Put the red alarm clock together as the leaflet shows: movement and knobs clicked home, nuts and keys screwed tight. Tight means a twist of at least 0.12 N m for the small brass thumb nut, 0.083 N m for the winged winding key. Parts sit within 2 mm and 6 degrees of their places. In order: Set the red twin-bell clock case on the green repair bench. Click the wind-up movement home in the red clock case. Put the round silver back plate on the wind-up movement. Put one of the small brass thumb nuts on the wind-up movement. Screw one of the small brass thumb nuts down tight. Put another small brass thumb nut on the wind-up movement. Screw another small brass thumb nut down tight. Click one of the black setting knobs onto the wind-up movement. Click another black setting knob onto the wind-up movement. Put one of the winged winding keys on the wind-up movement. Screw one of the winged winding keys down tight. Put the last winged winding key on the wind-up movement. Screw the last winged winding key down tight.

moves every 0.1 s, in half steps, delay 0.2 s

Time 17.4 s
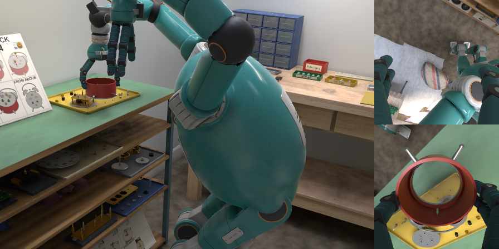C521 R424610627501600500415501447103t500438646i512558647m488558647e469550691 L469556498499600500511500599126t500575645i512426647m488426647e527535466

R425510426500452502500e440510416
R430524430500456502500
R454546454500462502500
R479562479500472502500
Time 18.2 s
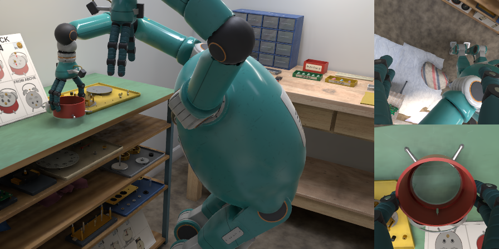C521 R408625611500600500450500413103t500438646i512558647m488558647e452559671 L469556498499600500511500599126t500575645i512426647m488426647e527535466

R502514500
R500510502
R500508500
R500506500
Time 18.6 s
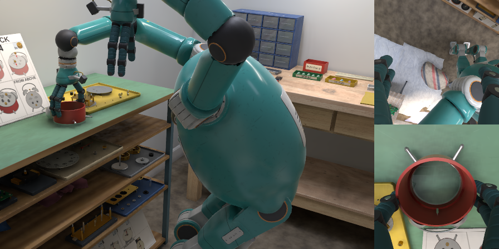C521 R408628611500600500450500413102t500438646i512558647m488558647e451561671 L469556498499600500511500599126t500575645i512426647m488426647e527535466

Rt500527498i500476499m500478499
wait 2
Rt500523499i500480500m500483500
R502510500t500515500i500487500m500489500
Rt500505500i500495500m500496500e501494496
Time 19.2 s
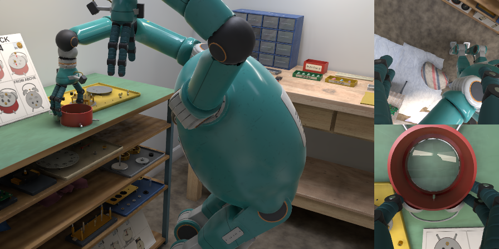C521 R407628611499600499450499414089t500445646i512553647m488549647e451561671 L470556498499600500511500599126t500575645i512426647m488426647e527535466

Rt500499500i500501500m500501500
Rt500498500i500502500m500502500
Rt500497500i500503500m500503500
Rt500497500i500504500m500504500
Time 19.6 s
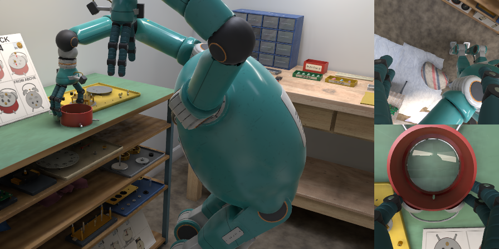C521 R408628611499600500450499414094t500442646i512555647m488552647e452560671 L470556498499600500511500599126t500575645i512426647m488426647e527535466

Rt500490500i500513500m500515500
Rt500485500i500515500m500519500
Rm500518499
Rt500494499m500508499
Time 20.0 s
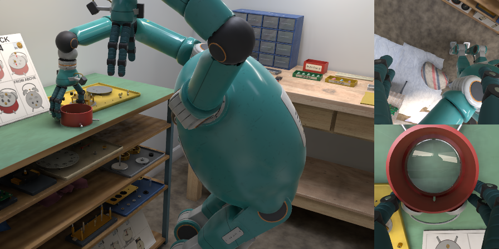C521 R408629611500600500450500414117t500432646i512567647m488565647e451560671 L469556498499600500511500599126t500575645i512426647m488426647e527535466

Rm500501500
Rt500501500
hold
hold
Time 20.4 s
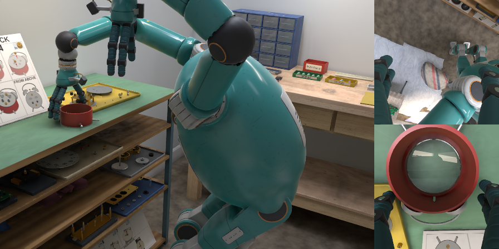C521 R408629611500600500450500414126t500427645i512572647m488572647e451560671 L469556498499600500511500599126t500575645i512426647m488426647e527535466

hold
R500480500
R500458500
R500450500
R500456500
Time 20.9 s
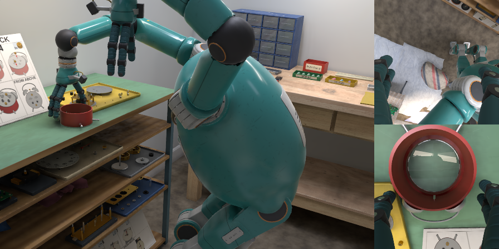C521 R408624611500600500450500414126t500427646i512572647m488572647e452559671 L469556498499600500511500599126t500575645i512426647m488426647e527535466

R500474500
R500492500
hold
R500500500
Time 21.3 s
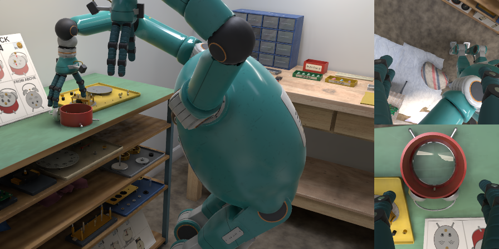C521 R408618611500600500450500414126t500427646i512572647m488572647e453557670 L469556498499600500511500599126t500575645i512426647m488426647e527535466

R501498504t500504500i500496500m500496500
R501492526t500512500i500488500m500488500
R501484555
R504480579t500510500i500489500m500489500
R504476593t500507500i500489500m500489500e537490559
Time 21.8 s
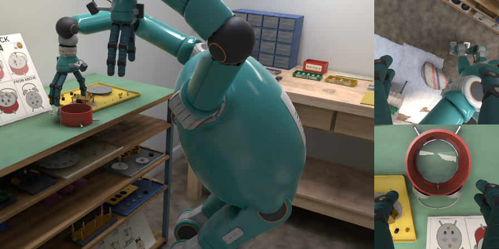C521 R408616618500600500450500414106t500438646i512561647m488561647e455556675 L469556498499600500511500599126t500575645i512426647m488426647e527535466

R503472601t500505500i500489500m500489500e543488560
R505470603t500505500i500489500m500489500e543494558
R504472605t500506500i500489500m500489500e543498554
R503472601502500498500t500507500i500496500m500491500e540500546
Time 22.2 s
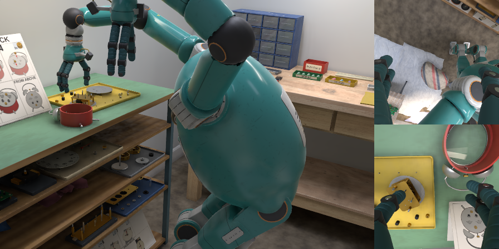C521 R409611638500600500450499414089t500444646i512550647m488550647e464555688 L469556498499600500511500599126t500575645i512426647m488426647e527535466

R502474589t500508500i500496500m500496500e536500537
R503478573t500509500i500496500m500497500e532500530
R503486555t500499500i500499500m500499500e523500521
R501490538t500507499i500492499m500491499
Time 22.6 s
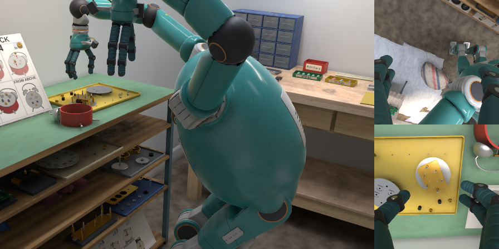C521 R409605657500600500450500413074t500452646i512544647m488543647e472555697 L469556498499600500511500599126t500575645i512426647m488426647e527535466

R499494520t500500499i500499500m500499500
Rt500504500i500499500
Rt500504500i500498500m500499500
Rt500503500i500501500m500501500
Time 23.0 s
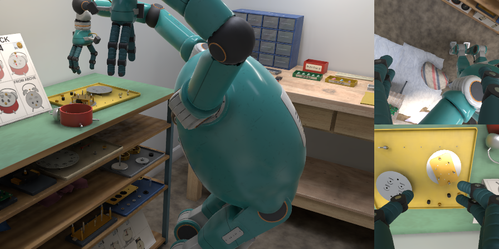C521 R409604662500600500450500414068t500455645i512540647m488540647e474555699 L469556498499600500511500599126t500575645i512426647m488426647e527535466

R501502496500498500500m500501500
R501508480498492502500
R498518466496482501500
R498540471496472501500
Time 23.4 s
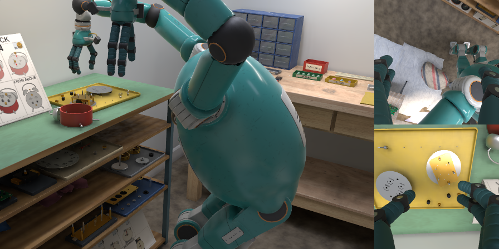C521 R410605659500600499454499411065t500458645i512541647m488540647e473555699 L470556498499600500511500599126t500575645i512426647m488426647e527535466

R500560484494466503500
R501566496492468503500
R500558500494474503500e504520513
R500542500496482501500
